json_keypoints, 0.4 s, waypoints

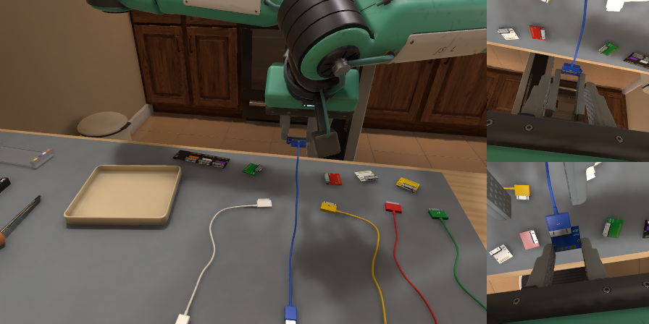R 481 -143 98, 15 0 -99, 0 -100 0, 34. L 549 -134 149, -60 -1 -80, 2 -100 0, 44. Camera 1005 -147 382, -82 -15 -56, -18 98 0
{"right": {"points": [462.9, -142.5, 216.3, 480.9, -115.7, 97.6, 480.8, -169.7, 97.7]}, "left": {"points": [621.2, -132.3, 245.3, 550.2, -166.1, 149.1, 548.7, -101.8, 149.1]}}

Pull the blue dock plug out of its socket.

{"right": {"points": [462.5, -143.1, 222.5, 482.6, -133.3, 104.1, 482.9, -153.3, 104.2]}, "left": {"points": [619.1, -131.1, 241.2, 548.2, -165.1, 145.0, 546.6, -100.8, 145.0]}}
